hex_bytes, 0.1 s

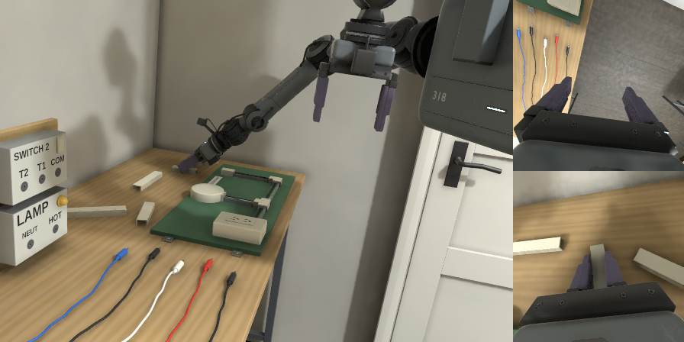R -187 440 1400, -75 65 9, 12 1 99, 25. L 169 117 738, -2 100 2, 100 2 -8, 94. Base. Camera 451, 3 29 96, 99 -12 0

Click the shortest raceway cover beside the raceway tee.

8587FF7B5800800800D11800800800800800800000800800800
